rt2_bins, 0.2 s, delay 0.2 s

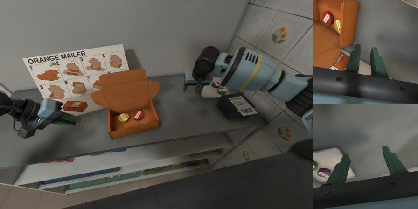R 583 -292 99, 32 -7 -95, 21 98 0, 64. L 483 247 115, 17 -52 -84, -7 84 -53, 20. Base. Head -12 48. Camera 161 -16 508, 65 -14 -75, -21 -98 0

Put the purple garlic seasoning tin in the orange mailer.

0 145 89 123 126 124 118 106 128 128 128 128 128 128 209 128 128 128 128 128
